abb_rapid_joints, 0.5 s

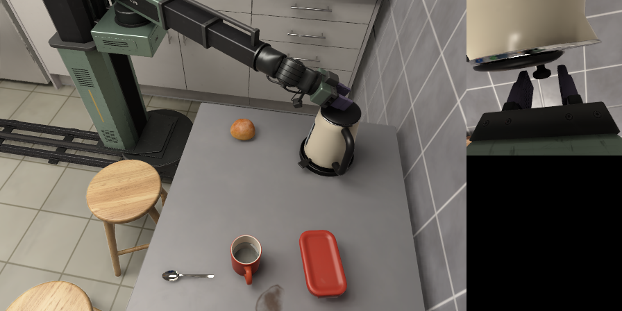R joints 32 172 172 51 -44 -60, 844 -377 253, 89 8 -44, -9 100 0, 41. Torso joints 594. Camera 667 -1144 896, -12 61 -78, 98 19 -1
MoveAbsJ [31.9,171.5,171.5,50.7,-44.3,-59.7], vmax, fine, tool0;
g_MoveTo 41.1;
Set_torso [593.5];

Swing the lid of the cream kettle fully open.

g_MoveTo 18.0;
